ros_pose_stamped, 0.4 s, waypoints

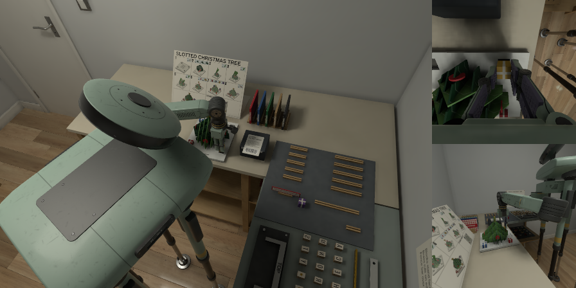R 523 80 61, 0 0 -100, -94 -34 0, 25. Base. Camera -85 -498 1097, 45 45 -77, 63 -77 -9
pose: {position: {x: 0.5232, y: 0.0796, z: 0.0612}, orientation: {x: 0.819, y: -0.573, z: 0.000, w: 0.001}}
gripper: {position: 0.0252}
base: {forward: 0.0000, left: 0.0000, turn_left: 0.000}

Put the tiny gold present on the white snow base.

pose: {position: {x: 0.5235, y: 0.0784, z: 0.0519}, orientation: {x: 0.819, y: -0.573, z: 0.000, w: 0.001}}
gripper: {position: 0.0176}
base: {forward: 0.0002, left: 0.0000, turn_left: 0.000}
